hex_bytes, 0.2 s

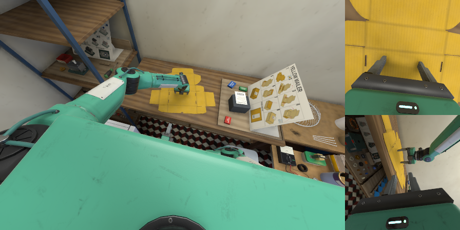R -17 708 296, 27 10 96, 5 -99 9, 34. L 75 759 627, 4 94 34, 99 0 -12, 90. Base. Head 15 61. Camera 777, 0 88 48, 100 0 0

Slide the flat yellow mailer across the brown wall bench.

800800800800800800B0E6C477A78B7A18008FE2E9800800800800800
